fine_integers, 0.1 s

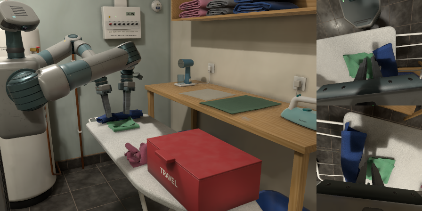R 563 158 940, -12 -14 -98, 2 -99 14, 17. L 463 159 936, 12 -17 -98, 2 99 -17, 17. Base. Camera 38 -1261 1369, 44 86 -25, 89 -46 -2
56316,15780,93972,29961,207,-1832,1654,46256,15903,93618,212,30129,-2590,1666,0,0,0

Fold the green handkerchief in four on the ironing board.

56777,15182,94568,30300,510,-1894,1654,46298,15941,93722,212,30129,-2596,1366,-1,9,5
